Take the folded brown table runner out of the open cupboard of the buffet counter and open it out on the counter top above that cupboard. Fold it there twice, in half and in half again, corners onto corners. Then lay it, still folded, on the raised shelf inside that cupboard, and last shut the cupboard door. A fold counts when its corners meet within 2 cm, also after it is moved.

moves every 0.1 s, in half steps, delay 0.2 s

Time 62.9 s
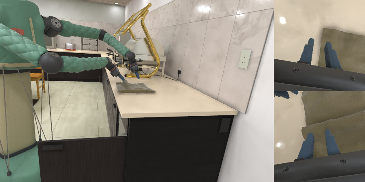C516 R475582612564568537531522407025e380541479 L508583641540591511527500404025e400488717

R492504525491488493500e493526537 L508502499498502502500
R488508553481474487500e516484549 L522508502496502504500
R487510563477468486500e526464552 L526512504496502506500
R488512555477470486500e524464546 L524510502498502506500
R487508539483478489500 L516504499
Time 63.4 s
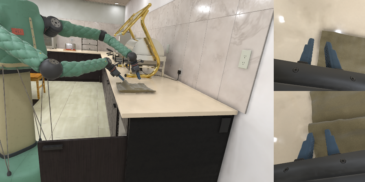C516 R473585623562567540549506413025e380545487 L513586642537593508526499403025e401492716

R490500525489486493500 L508498499500500502500
R493496511 L502496500
R494496502
hold
hold
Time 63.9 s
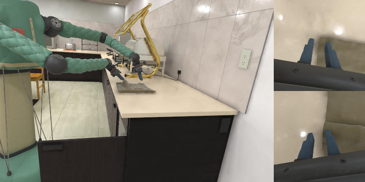C516 R472586627562567541557498418025e382541491 L515587642535593508525499403025e403495715

hold
R498498500500498500500
hold
R496496498500500500500 L498494500
hold
L498496500
